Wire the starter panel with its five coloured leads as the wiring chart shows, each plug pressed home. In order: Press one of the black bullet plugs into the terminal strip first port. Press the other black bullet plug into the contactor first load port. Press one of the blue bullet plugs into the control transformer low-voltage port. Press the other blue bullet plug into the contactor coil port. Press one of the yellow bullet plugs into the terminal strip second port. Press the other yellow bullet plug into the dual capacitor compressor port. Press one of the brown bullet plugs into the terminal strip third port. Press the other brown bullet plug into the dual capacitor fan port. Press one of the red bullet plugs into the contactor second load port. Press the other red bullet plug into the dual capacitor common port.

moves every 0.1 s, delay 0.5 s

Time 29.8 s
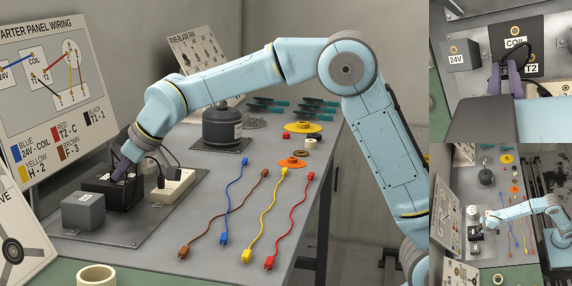C516 R447602525443581514523499597012e553539496

R504483499
R506474498
R507467498
R507464499501500499500
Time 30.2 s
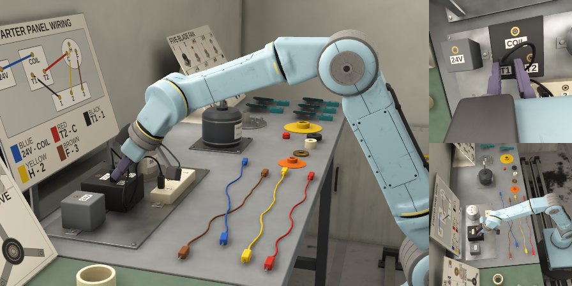C516 R447601525442580514523500597022e553539496

R508468502503498499500
R510476508507496499500
R515484516513493498500
R521491523518491497500
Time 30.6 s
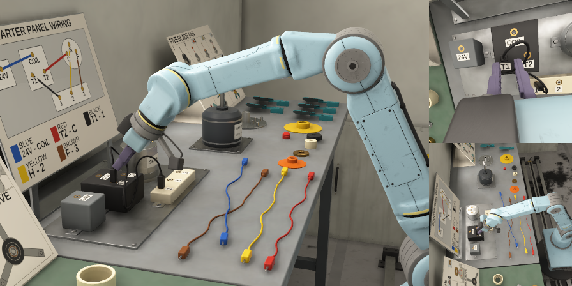C516 R449592524442580514523500597022e558537496

R527495530523488494500
R533498535528486490500
R537500539531485486500
R539500540531485482500
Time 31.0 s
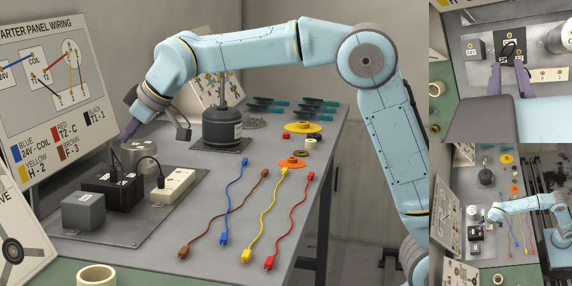C516 R454580526443580518519491598022e563535495

R539500540530486478500
R540500541529487475500
R541504542527488471500
R540509540523489468500
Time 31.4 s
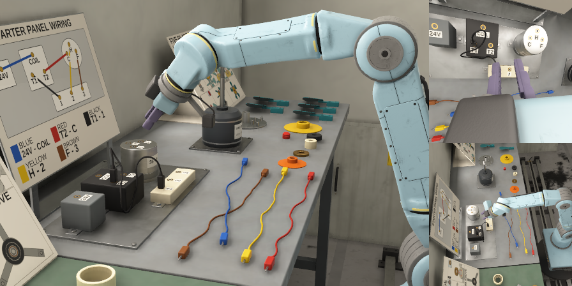C516 R467578540446576537497454589022e572532495

R541516541521489465500
R541523540518490462500
R540529538514491461500
R537533535509492463500
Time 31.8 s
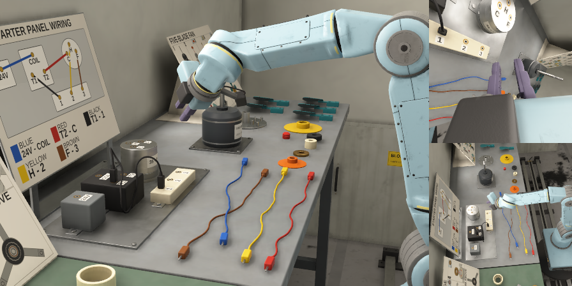C516 R484578558462570560460429557022e578530495

R533535531506494467500
R526535524503496473500
R519532517501497480500e477508506
R512526510500499488500
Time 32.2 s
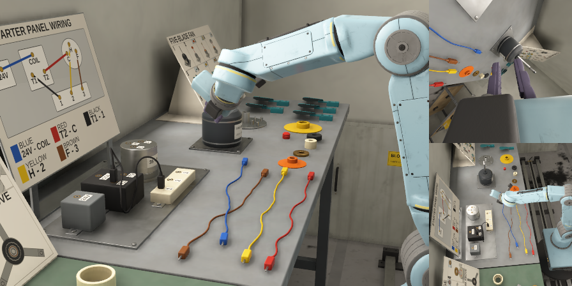C516 R502586575487564576418450528022e575531497

R506519505500499493500
R503513502
R501506500
hold
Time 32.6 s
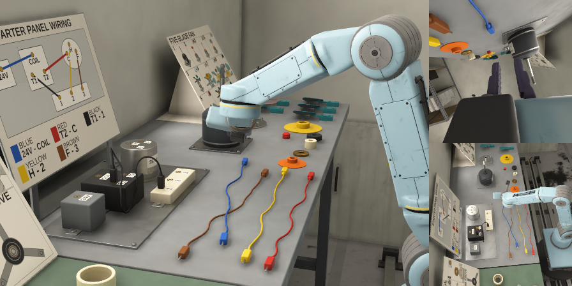C516 R515601588509559580402491518022e566534501

hold
hold
hold
hold
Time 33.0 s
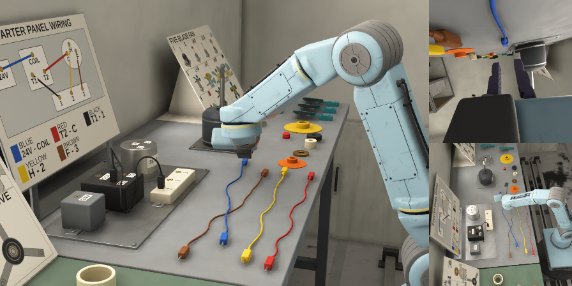C516 R518608590513558581401500516022e562536502

R500503505
R500505511
R501509517
R501512520501501500500
R501515517
R500514509
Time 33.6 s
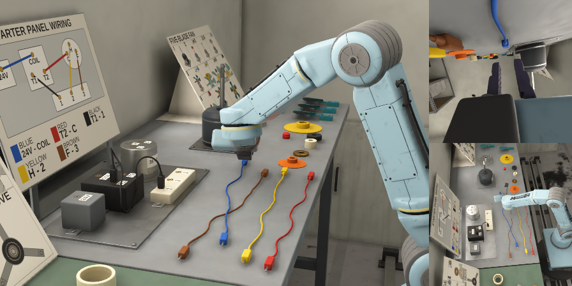C516 R518609590513558581401500516022e561536502

R501510504
R500507501
hold
R499501499500499500478
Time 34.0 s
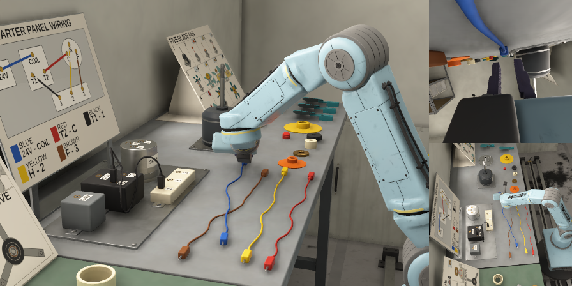C516 R518614598514557581402500517022e556539506

hold
hold
hold
hold
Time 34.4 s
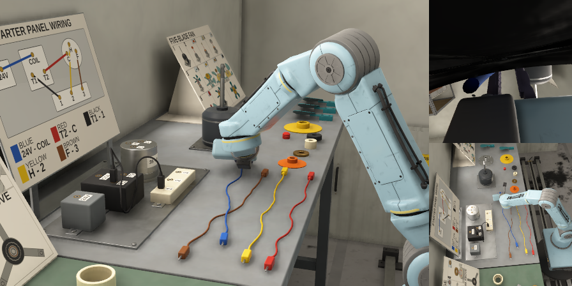C516 R518617599514557581402500517022e554540507

hold
R500499500
R500496500
R500493500
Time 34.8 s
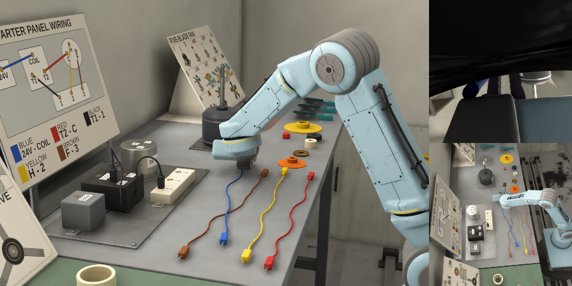C516 R518617599514557581401500517012e554540507

R499486498499500502500
R496479495499500504500
R490471489500501509500
R482467482500502514500
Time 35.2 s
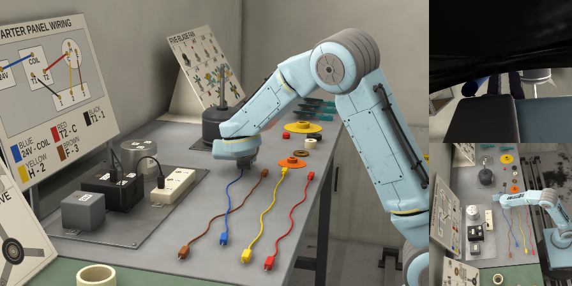C516 R518617599514557581401500517012e554540507

R475463474498504521500
R468463467496505526500
R461462460494506530500
R457463455491507533500
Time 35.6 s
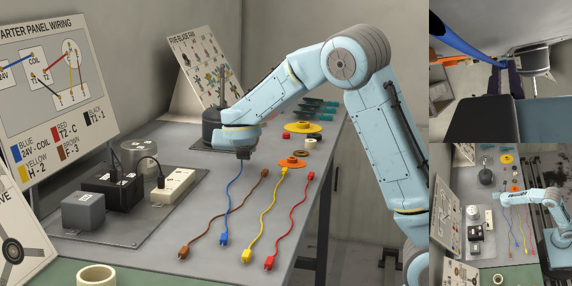C516 R516608596510558581402493517012e560537505

R455467453488508533500
R455471452486508532500
R455479452483509530500
R455485452480510528500
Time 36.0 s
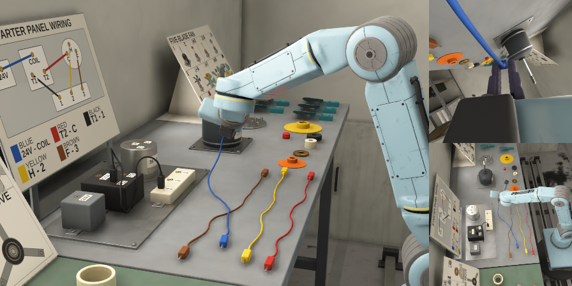C516 R502591582492563577413458525012e570533499

R454492451478511526500
R455497450477512523500
R456500451476512520500
R455502451474512518500
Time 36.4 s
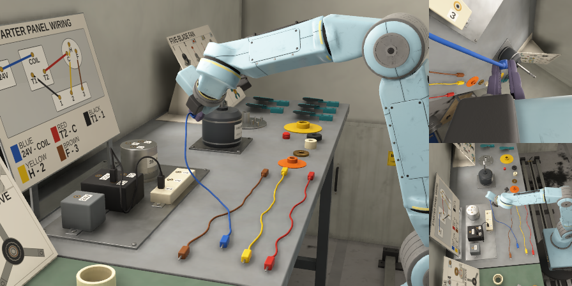C516 R483579561469569566446430547012e572532495

R456502451473513516500
R457504451473514513500
R461509454474513510500
R464515458476512507500
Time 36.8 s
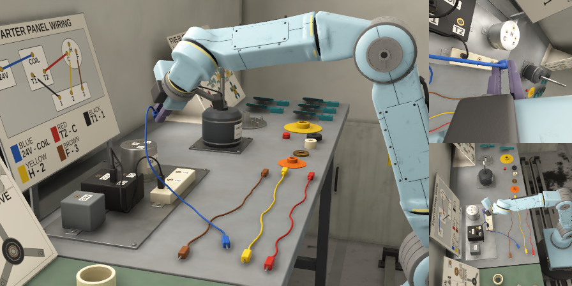C516 R463576540453574548481439577012e565534493

R470522467481511504500
R477528474485508502500
R485528482490505502500
R492524490494503501500
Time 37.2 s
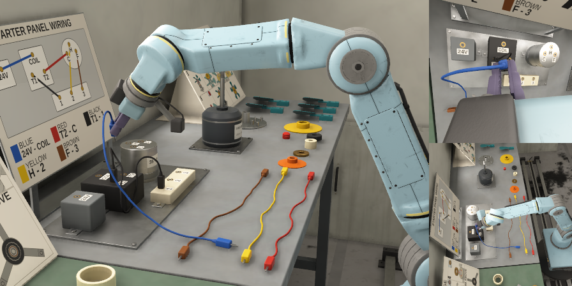C516 R444579518445579527509474596012e553539492

R496517495497502500500
R498512499
hold
hold
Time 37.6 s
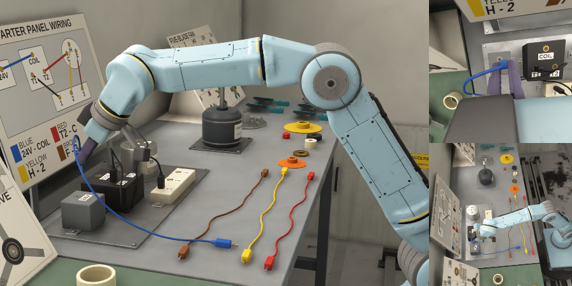C516 R433590506444582515522498597012e543545490

hold
hold
R500500500
hold
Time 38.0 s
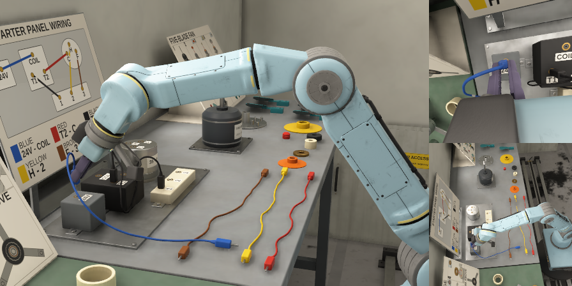C516 R432595505444582514524500597012e542546490

hold
R500502500
R500504501500500501500
R500505501
R501505500
R500506500
R500506500
R500506500500500499500
R500505500
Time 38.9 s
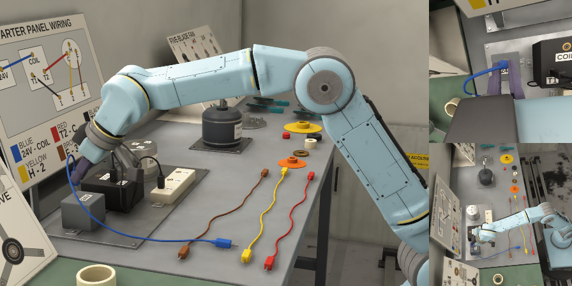C516 R432596505444582514524500597012e542545490

R500507500
R500508500500500499500
R500509500
R500509500
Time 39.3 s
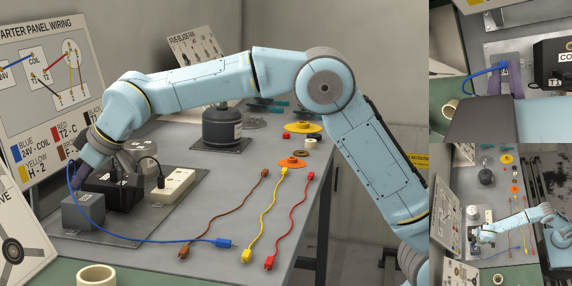C516 R432598505444582514524500597012e541546490

R500511500499500498500
R500513500499500497500
R500515500
R500512500
